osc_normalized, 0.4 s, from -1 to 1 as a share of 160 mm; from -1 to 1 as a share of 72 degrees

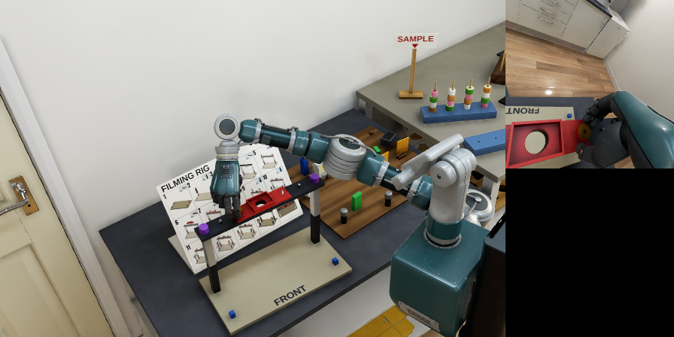R 558 166 1055, 0 0 -100, -58 81 0, 32, tips 15 23 124, 24 70 126, 6 70 126, -10 40 66, -22 39 60. Base. Camera -286 852 2085, 57 -52 -64, -73 -67 -11

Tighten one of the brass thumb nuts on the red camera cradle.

[-0.017, -0.020, -0.012, -0.002, -0.008, -0.006, 0.50, -0.004, 0.032, 0.000, 0.000, -0.037, 0.000, 0.006, -0.037, 0.000, 0.000, 0.000, 0.000, 0.000, 0.000, 0.000, 0.000, 0.000, 0.000]
